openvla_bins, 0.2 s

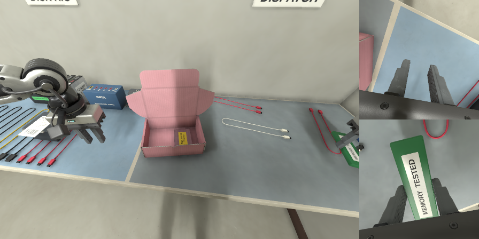R 585 93 438, 0 71 71, 93 26 -26, 41. L -268 62 407, 0 70 71, -100 6 -6, 30. Base. Head 0 45. Camera 482, 0 -71 -71

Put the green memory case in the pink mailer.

128 117 117 128 128 128 82 128 128 128 128 128 128 69 128 128 128 128 128
